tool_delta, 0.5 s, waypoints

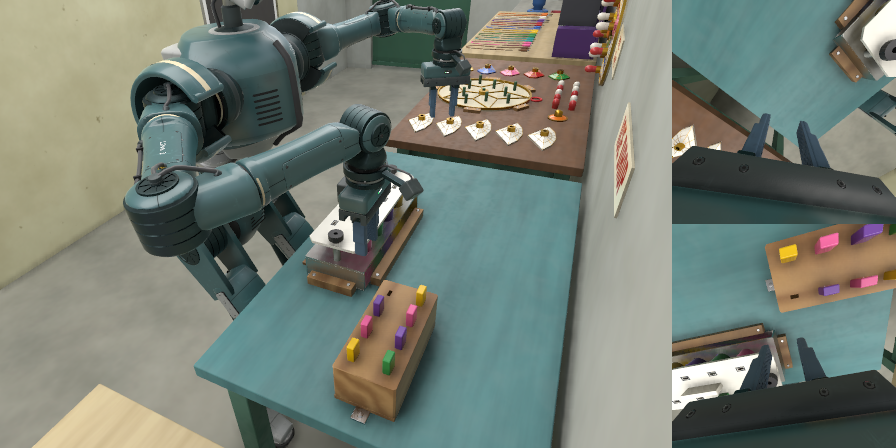R 29 474 635, 0 100 1, -44 1 -90, 36. L 249 433 1118, 0 100 1, -100 0 -4, 38. Base. Camera 627, -3 57 82, 100 5 0

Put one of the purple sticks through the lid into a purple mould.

R556580517500500500500 B500500500
